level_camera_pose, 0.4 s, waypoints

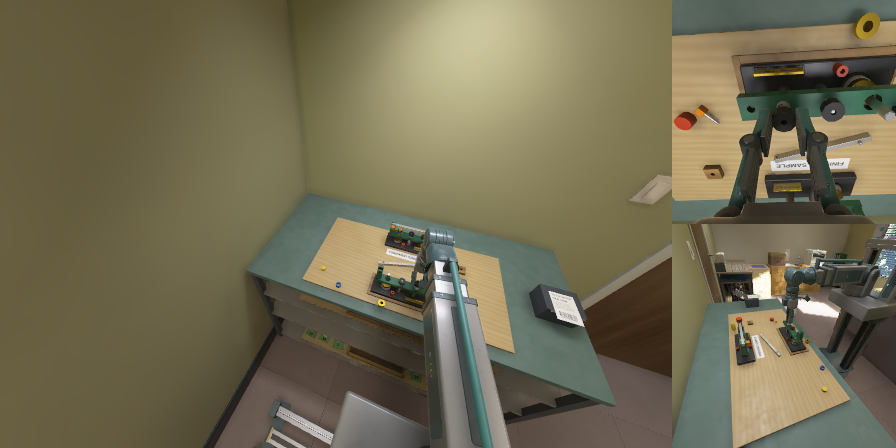R 306 725 456, 0 100 0, -93 0 38, 25. Base. Camera 844, 0 69 73, 100 0 0
R576681364500600500407500538025 B500500500

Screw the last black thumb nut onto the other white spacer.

R577684364500600500407500538000
